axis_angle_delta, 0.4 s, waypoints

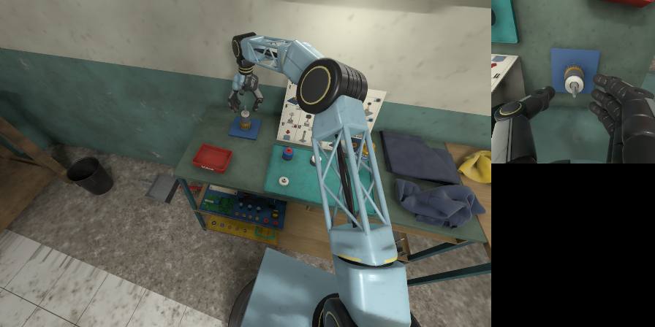R 767 537 151, 0 0 -100, -15 99 0, 66, tips 0 -45 176, 30 43 178, 0 44 178, -30 43 178. Camera 9 231 791, 55 22 -81, 37 -93 0

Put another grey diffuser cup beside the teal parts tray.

position: 0.0 0.0 -3.4; rotation: 0.67 -0.74 0.05 0.4; gripper: 6.6; thumb: 0.0 0.1 0.0; index: 0.0 0.0 0.0; middle: 0.0 -0.1 0.0; ring: 0.0 0.0 0.0
